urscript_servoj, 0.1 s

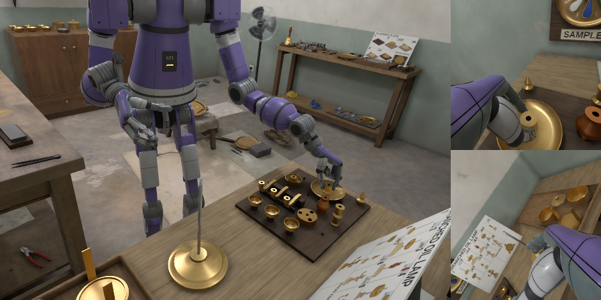R joints -4 10 4 138 32 -62 79, 396 -119 1044, 44 85 -30, 77 -52 -36, 96, tips 15 -12 123, 21 106 124, 4 106 125, -13 107 122. L joints 21 15 15 73 1 -42 57, 512 412 798, 42 -24 -88, -50 -87 0, 8, tips 14 -31 124, 16 -64 125, 6 -44 65, -10 -42 58. Torso joints 525. Base. Camera 1092 -275 1365, -78 39 -49, 41 91 7
servoj([-0.0758, 0.1713, 0.0777, 2.4078, 0.5543, -1.0799, 1.3755]) # right
rq_move(0) # right
set_thumb([0.015, -0.012, 0.123]) # right
set_index([0.021, 0.106, 0.124]) # right
set_middle([0.004, 0.106, 0.125]) # right
set_ring([-0.013, 0.107, 0.122]) # right
servoj([0.3672, 0.2591, 0.2562, 1.2696, 0.0196, -0.7295, 0.9898]) # left
rq_move(234) # left
set_thumb([0.014, -0.031, 0.124]) # left
set_index([0.016, -0.064, 0.125]) # left
set_middle([0.006, -0.044, 0.065]) # left
set_ring([-0.010, -0.042, 0.058]) # left
set_torso([0.525])
set_base([0.000, 0.000, 0.0000])

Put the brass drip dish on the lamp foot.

servoj([-0.0776, 0.1717, 0.0781, 2.4066, 0.5552, -1.0785, 1.3747]) # right
servoj([0.3394, 0.2821, 0.2350, 1.3843, 0.0470, -0.8211, 0.9993]) # left
rq_move(255) # left
set_thumb([0.017, -0.046, 0.119]) # left
set_index([0.018, -0.049, 0.120]) # left
set_middle([0.006, -0.044, 0.064]) # left
